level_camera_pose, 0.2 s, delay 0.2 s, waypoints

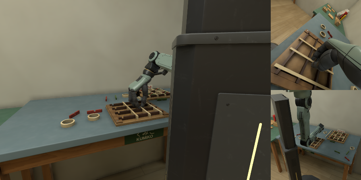R 25 242 696, 8 100 5, -94 10 -33, 4, tips 19 42 149, 31 65 150, 8 66 150, -13 50 72. Base. Camera 278, 0 22 98, 100 0 0
R506560424508600505406510467004t500500500i500500500m500500500r500500500 B500500500

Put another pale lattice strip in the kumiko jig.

R506560424507600504406508466000t501505498i500498499m500498499 B499500500
